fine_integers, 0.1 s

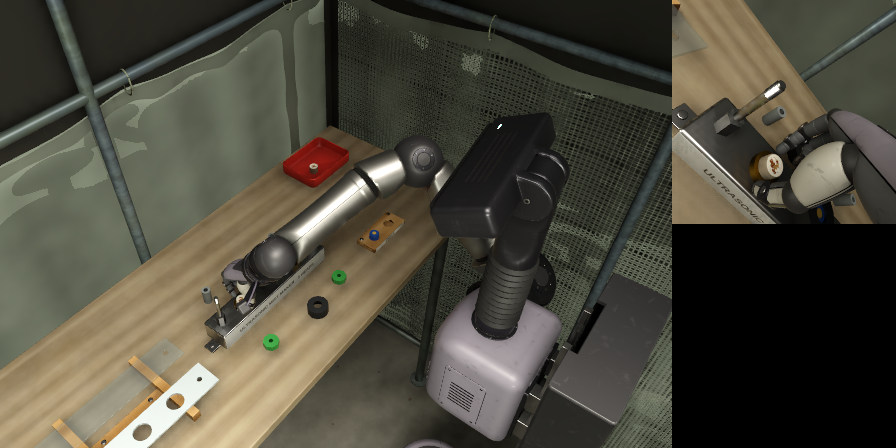R 497 123 62, 0 0 -100, 100 0 0, 20, tips 13 16 105, 13 62 106, 5 36 62, -8 34 55. Base. Camera -94 566 977, 44 -55 -71, -79 -62 -1
49743,12311,6196,22253,22151,2,2039,1259,1633,10461,1266,6232,10573,526,3632,6180,-818,3382,5526,0,0,0

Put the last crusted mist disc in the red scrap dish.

49739,12298,6199,22254,22153,3,1553,1259,2133,10460,1266,5632,10572,524,3641,6201,-817,3382,5536,0,-6,0
